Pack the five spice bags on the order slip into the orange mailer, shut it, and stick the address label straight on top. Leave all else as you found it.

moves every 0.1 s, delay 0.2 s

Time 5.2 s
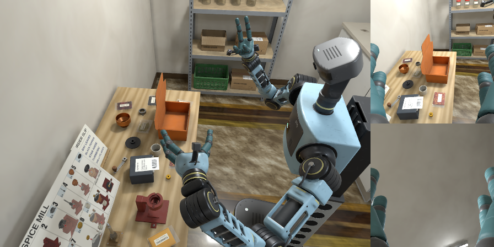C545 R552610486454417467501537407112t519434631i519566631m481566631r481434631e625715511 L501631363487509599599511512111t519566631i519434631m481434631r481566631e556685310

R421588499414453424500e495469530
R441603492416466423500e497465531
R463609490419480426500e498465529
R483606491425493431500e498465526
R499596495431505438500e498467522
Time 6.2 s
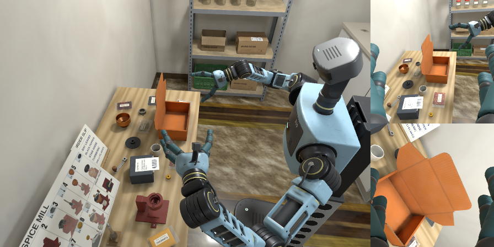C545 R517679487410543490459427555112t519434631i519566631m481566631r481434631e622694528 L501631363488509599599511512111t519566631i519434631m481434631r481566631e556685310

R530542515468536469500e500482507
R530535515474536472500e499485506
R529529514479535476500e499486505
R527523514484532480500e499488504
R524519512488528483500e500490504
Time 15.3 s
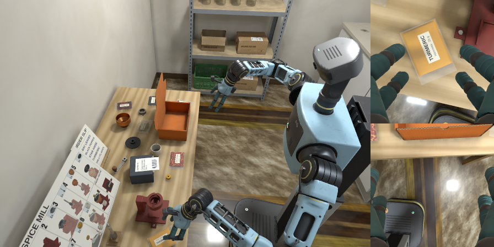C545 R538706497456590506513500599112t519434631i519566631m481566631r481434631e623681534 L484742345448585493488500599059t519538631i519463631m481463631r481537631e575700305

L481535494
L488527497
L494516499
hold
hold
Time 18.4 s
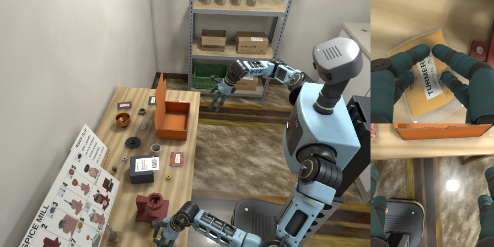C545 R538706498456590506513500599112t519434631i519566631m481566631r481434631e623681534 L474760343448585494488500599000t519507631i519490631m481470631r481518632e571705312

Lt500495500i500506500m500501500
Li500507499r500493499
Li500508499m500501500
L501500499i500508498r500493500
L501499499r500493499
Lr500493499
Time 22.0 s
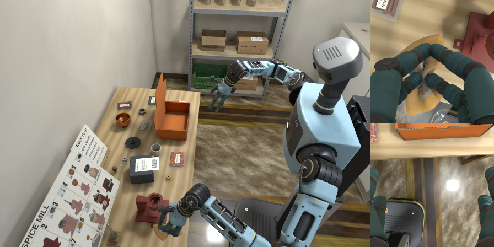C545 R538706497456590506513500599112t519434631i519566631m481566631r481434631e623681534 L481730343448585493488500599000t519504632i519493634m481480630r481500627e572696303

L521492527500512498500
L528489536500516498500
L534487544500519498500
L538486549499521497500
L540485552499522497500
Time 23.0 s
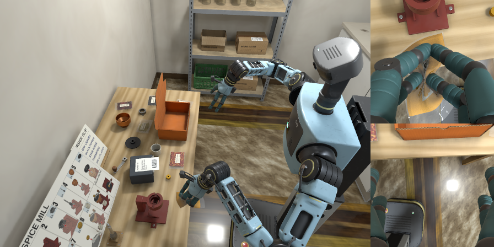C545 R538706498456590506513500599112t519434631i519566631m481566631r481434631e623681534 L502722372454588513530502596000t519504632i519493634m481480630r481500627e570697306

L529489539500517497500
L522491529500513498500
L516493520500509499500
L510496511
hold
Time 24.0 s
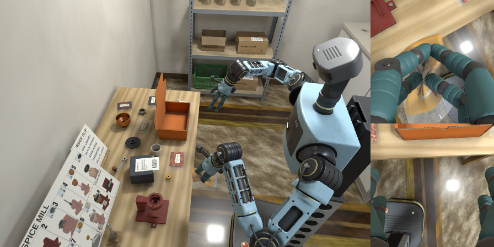C545 R538706498456590506513500599112t519434631i519566631m481566631r481434631e623681534 L517716393463590525557500582000t519504632i519493634m481480630r481500627e562701316

hold
hold
hold
L501499499
hold
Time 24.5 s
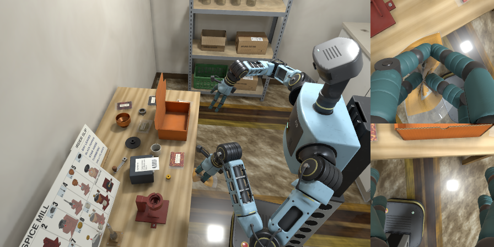C545 R538706498456590506513500599112t519434631i519566631m481566631r481434631e623681534 L517716393464590525558500582000t519504632i519493634m481480630r481500627e562701316

hold
hold
hold
hold
hold
hold
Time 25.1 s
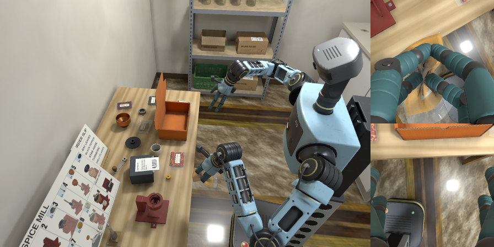C545 R538706498456590506513500599112t519434631i519566631m481566631r481434631e623681534 L517716393464590525558500582000t519504632i519493634m481481630r481500627e562701316

hold
hold
hold
hold
hold
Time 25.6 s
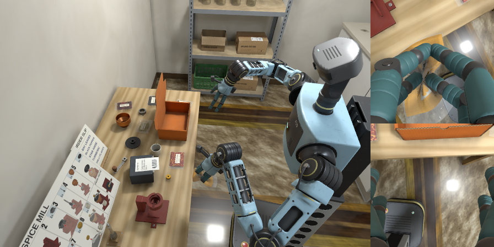C545 R538706498456590506513500599112t519434631i519566631m481566631r481434631e623681534 L517716393464590525558500582000t519504632i519493634m481481629r481500627e562701316

hold
hold
hold
hold
hold
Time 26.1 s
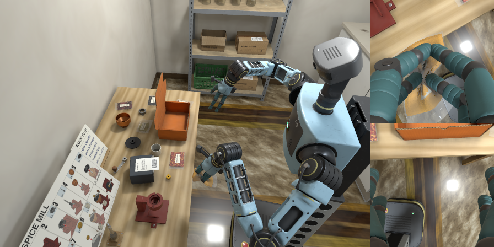C545 R538706498456590506513500599112t519434631i519566631m481566631r481434631e623681534 L517716393464590525558500582000t519504632i519493634m481481629r481500627e562701316

hold
hold
hold
hold
hold
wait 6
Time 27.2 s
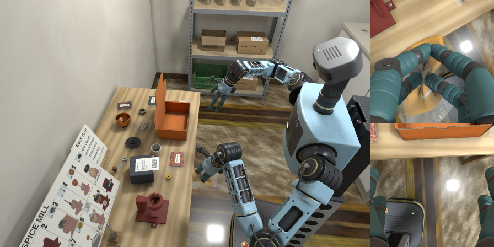C545 R538706498456590506513500599112t519434631i519566631m481566631r481434631e623681534 L517716393464590525558500582000t519504632i519493634m481481629r481500627e562701316

hold
hold
hold
hold
hold
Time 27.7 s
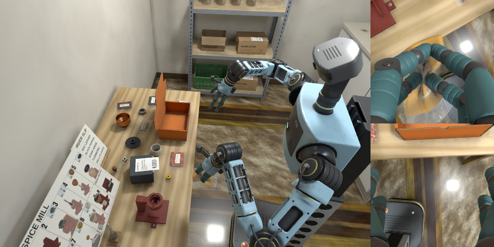C545 R538706498456590506513500599112t519434631i519566631m481566631r481434631e623681534 L517716393464590525558500582000t519504632i519493634m481481629r481500627e562701316

hold
hold
hold
hold
hold
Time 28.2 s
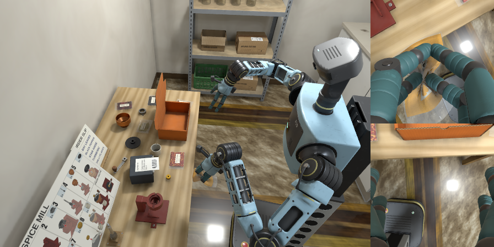C545 R538706498456590506513500599112t519434631i519566631m481566631r481434631e623681534 L517716393464590525558500582000t519504632i519493634m481481629r481500627e562701316

hold
hold
hold
hold
hold
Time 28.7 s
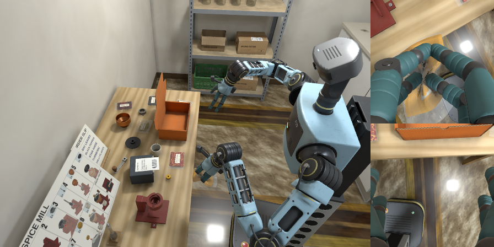C545 R538706498456590506513500599112t519434631i519566631m481566631r481434631e623681534 L517716393464590525558500582000t519504632i519493634m481481629r481500627e562701316

hold
hold
hold
hold
hold
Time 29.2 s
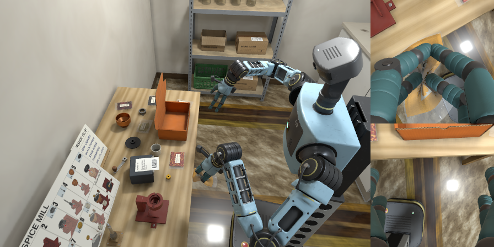C545 R538706498456590506513500599112t519434631i519566631m481566631r481434631e623681534 L517716393464590525558500582000t519504632i519493634m481481629r481500627e562701316

hold
hold
hold
hold
hold
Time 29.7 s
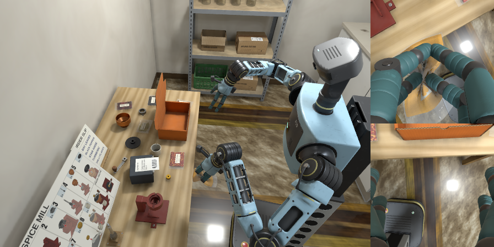C545 R538706498456590506513500599112t519434631i519566631m481566631r481434631e623681534 L517716393464590525558500582000t519504632i519493634m481481629r481500627e562701316

hold
hold
B502500497
B506500488
B512500475
B519500462
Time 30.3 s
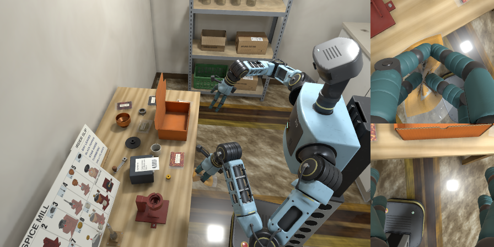C545 R539706498456590506514500599112t519434631i519566631m481566631r481434631e623681534 L517716394464590526558500581000t519504632i519493634m481481629r481500627e562701316

B525499451
B530499442
B533499434
B536499428
B538498424
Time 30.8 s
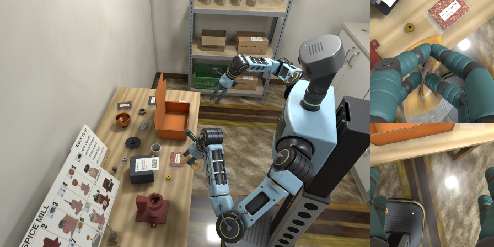C545 R543706517458590513531500595112t519434631i519566631m481566631r481434631e632681537 L504716418469590531571500570000t519504632i519493634m481481629r481500627e538701331

B540498423
B539498423
B538498425
B535498429
B532498436
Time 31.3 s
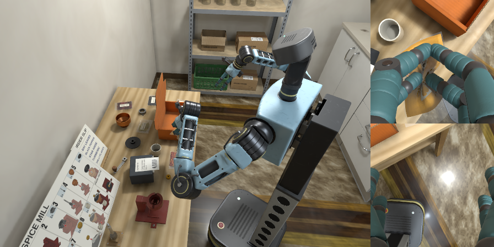C545 R558706545463590525556500583112t519434631i519566631m481566631r481434631e649681539 L493716460479590539588500547000t519504632i519493634m481481629r481500627e502701367

B528499445
B523500455
R501499498 B517500466
B511500478
B505500490
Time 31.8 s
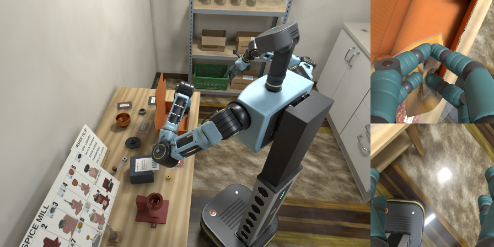C545 R574706562469590532572500569112t519434631i519566631m481566631r481434631e663681537 L493716494487590542596500528000t519504632i519493634m481481629r481500627e481701402

hold
hold
hold
hold
hold
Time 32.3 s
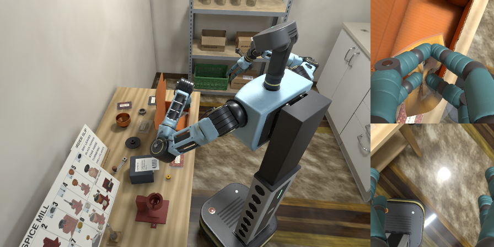C545 R577706563470590533574500567112t519434631i519566631m481566631r481434631e666681537 L494716497488590543597500525000t519504632i519493634m481481629r481499627e478701409

hold
hold
hold
hold
hold
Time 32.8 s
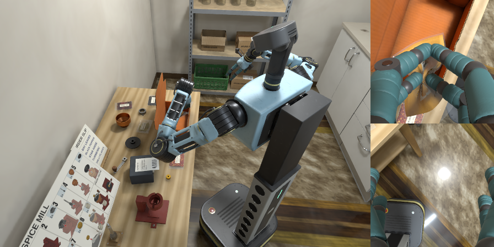C545 R577706564470590533574500567112t519434631i519566631m481566631r481434631e665681537 L494716497488590543597500525000t519504632i519493634m481481629r481499627e478701409

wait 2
R499497500t500503500i500497500m500497500r500503500 L499502504501502500500
R497495502t500512500i500488500m500488500r500512500 L497506510501504500500
R495493504t500512500 L494511520502507500500
R494491506501499501500t500511500i500489500m500489500r500511500 L491516528503510500500
R493489507t500511500i500489500m500489500r500511500 L488521538504513500500
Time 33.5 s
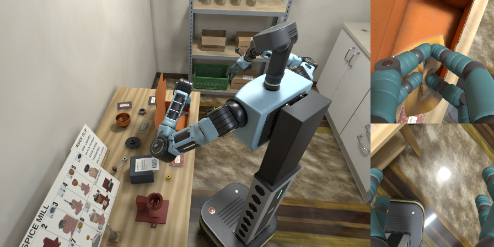C545 R576705564470590533574500567103t519441632i519560632m481560632r481440632e665681537 L493717500490589544597500523000t519504632i519493634m481481629r481499627e478701410

R492488507t500511500i500489500m500489500r500511500 L486526544504515501500
R492489506501499501500t500511500i500489500m500489500r500511500 L486532544505515501500
R492490506t500511500i500490500m500490500r500511500 L487537539505514501500
R494491505t500504500i500490500m500490500r500510500 L490544528504510501500
R495492504t500504500i500496500m500496500r500504500 L494550516503506501500
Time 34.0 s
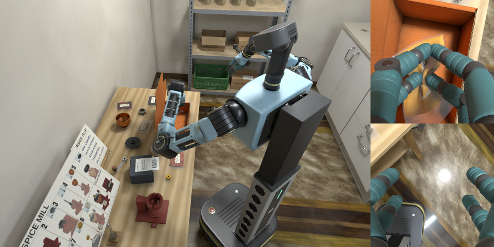C545 R573701567469589533573500568070t519458631i519544632m481544632r481456631e660683539 L488727516498588548600500505000t519504632i519493634m481481629r481499627e480703416

R497494502501500500500t500503500i500496500m500496500r500504500 L497554506
Ri500497499m500497499r500504499 L500553501501501500500
Rt500509499i500487498m500487498r500514498 L500545499
Rt500503499i500496499m500496499r500505499 L500537498
Rt500499500i500501500m500501500r500499500 L501528498e504504499
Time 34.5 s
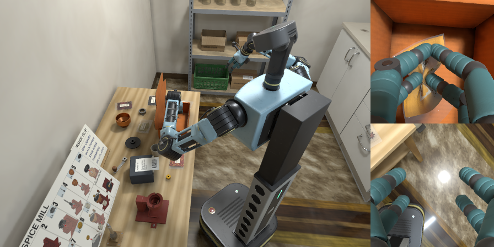C545 R571699569469589534573500568056t519464631i519536631m481537631r481464631e657683541 L486748522502586550600500497000t519504632i519493634m481481629r481499627e484708418

Rr500494501 L501521499
L501513499
hold
hold
hold
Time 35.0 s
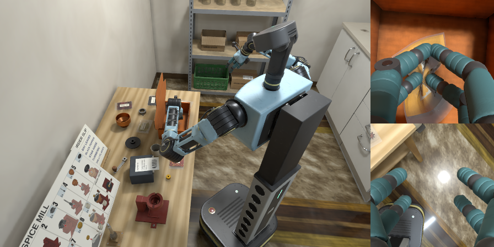C545 R571699569469589534573500568054t519465631i519535631m481535631r481465631e657683541 L486758522501586551600500497000t519504632i519493634m481481629r481499627e486710417

L500500499
hold
hold
hold
hold
hold
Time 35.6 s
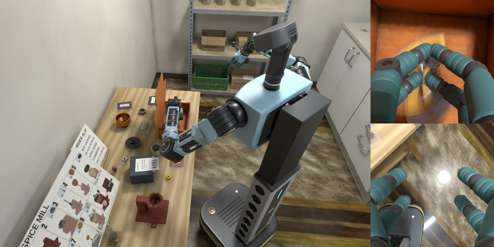C545 R571699569469589534573500568055t519465631i519535631m481535631r481465631e657683541 L486758522501586551600500497000t519504632i519493634m481481629r481499627e486711417

L500499499t500491496i500517492m500503499r500499500
L500498499t500505498i500501496m500498500r500511503
Lt500517499i500484498m500492501r500525504
L500497499t500521499i500479498m500490501r500528503
L500490499t500520500i500479500r500522502
L500481498i500487499m500495501
L500468494r500505500
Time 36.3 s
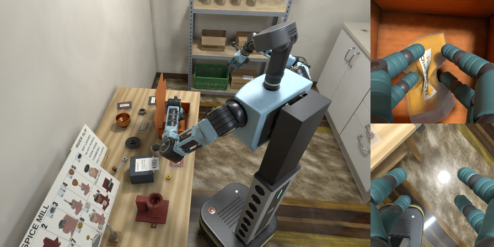C545 R571699569469589534573500568055t519465631i519535631m481535631r481465631e657683541 L486758522501586551600500497024t519521631i519480632m481474630r481521631e486711417

L500456489
L499444486501499500500i500499500
L500436486503498500500
L500430491506495501500
L500428497509493501500
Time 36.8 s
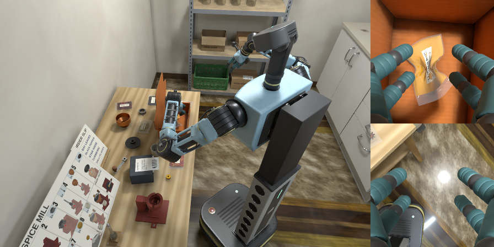C545 R571699569468589534573500568055t519465631i519535631m481535631r481465631e657683541 L486742519501586551600500498041t519529631i519471631m481470631r481529631e483708415

L500427504512491502500e490487506
L500427508514490502500
L500428510515489502500
L500428511516488502500
L499428511515488502500
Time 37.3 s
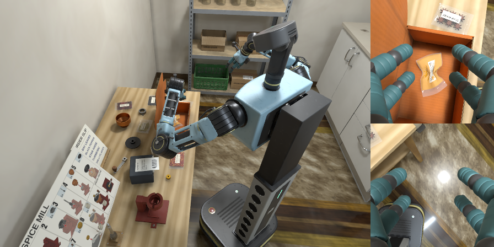C545 R571699569469589534573500568055t519465631i519535631m481535631r481465631e657683541 L486713519493577563600502509042t519529631i519471631m481470631r481529631e479702415

L496429509515489502500
L487435503513491501500
L477444495510494501500e490483504
L463459484506498500500
L450474475502502500500
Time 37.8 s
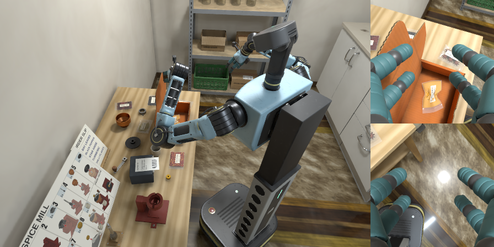C545 R572699569468589534573500568055t519465631i519535631m481535631r481465631e657683541 L483685523481563575597501524041t519529631i519471631m481470631r481529631e477698424

L441486468499505500500
L437495464497506500500
L436499462496507500500
L436502462495507499500
L439508464495508499500
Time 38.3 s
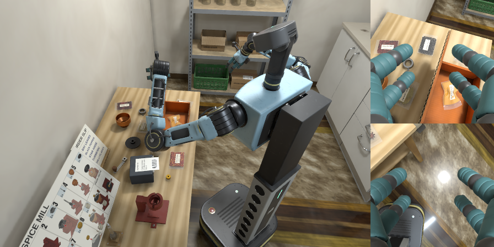C545 R571699569468589534573500568055t519465631i519535631m481535631r481465631e657683541 L462676513484563576598500520041t519529631i519471631m481470631r481529631e473692415

L443516466494508499500
L454532472493508500500
L465546478492507500500
L480559486491507500500
L491566492491506500500
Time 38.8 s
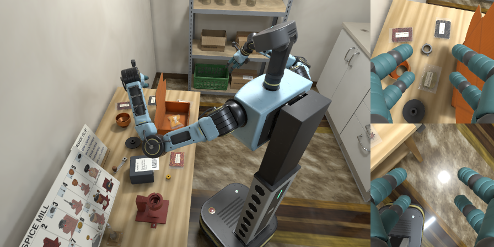C545 R571699569468589534573500568055t519465631i519535631m481535631r481465631e657683541 L439683499494569572600500509042t519529631i519471631m481470631r481529631e471689405

L499570496491506501500
L502572498491505501500
L503572498491505501500
L503572499491505500500
L503566499492505500500
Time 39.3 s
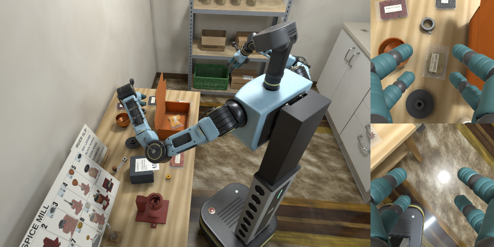C545 R571699569469589534573500568055t519465631i519535631m481535631r481465631e657683541 L435710497500577564600501500041t519529631i519471631m481470631r481529631e474694401

L503558499493505500500
L503545499495504500500
L503532498496503500500
L502518499
L501508499
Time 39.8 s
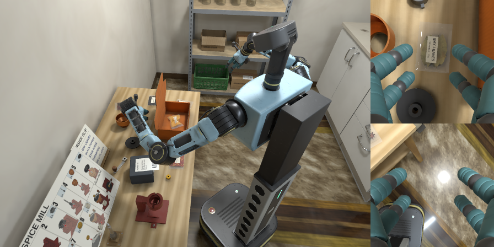C545 R571699569469589534573500568055t519465631i519535631m481535631r481465631e657683541 L436735496504583556600500493041t519529631i519471631m481470631r481529631e478700403

hold
hold
hold
L501504503
L502509507
L503517513
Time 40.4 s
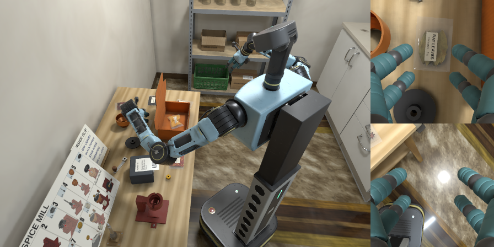C545 R571699569469589534573500568055t519465631i519535631m481535631r481465631e657683541 L436739496505584554600500492042t519529631i519471631m481470631r481529631e478701404

L503524518
L504531524
L505535527
L505535525
L504531520
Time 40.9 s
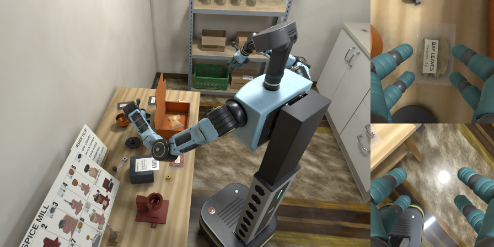C545 R571699569469589534573500568055t519465631i519535631m481535631r481465631e657683541 L437748503505584554600499492042t519529631i519471631m481470631r481529631e480703410

L503525514
L502518508
L501511504
hold
hold
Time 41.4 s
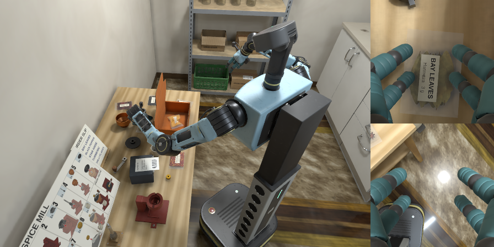C545 R571699569469589534573500568055t519465631i519535631m481535631r481465631e657683541 L438759510505584554600499492042t519529631i519471631m481470631r481529631e482706420

hold
Lm500501500
hold
Lt500495500i500505500m500505500r500495500
hold
Lt500495500i500505500m500505500r500495500
Lt500495500i500505500m500505500r500495500
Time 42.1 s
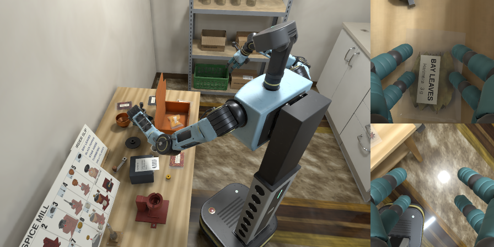C545 R571699569469589534573500568055t519465631i519535631m481535631r481465631e657683541 L438760511505584554600500492040t519528631i519472631m481471631r481529631e483706420

Lt500495500i500505500m500505500r500495500
Lt500495500i500505500m500505500r500495500
Lt500495500i500505500m500505500r500495500
Lt500495500i500505500m500505500r500495500
Lt500495500i500505500m500506500r500495500
